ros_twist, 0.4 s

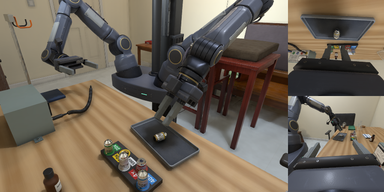R 445 -44 150, -4 100 -7, 100 4 7, 110. L 481 351 82, 57 -26 -78, 41 91 0, 31. Camera 861 565 370, -72 -53 -45, -59 81 -1

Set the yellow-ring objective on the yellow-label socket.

right_twist: {linear: {x: 0.000, y: 0.000, z: 0.000}, angular: {x: 0.00, y: 0.00, z: 0.00}}
right_gripper: {position: 0.110}
left_twist: {linear: {x: 0.001, y: -0.001, z: -0.079}, angular: {x: 0.00, y: 0.00, z: -0.01}}
left_gripper: {position: 0.031}
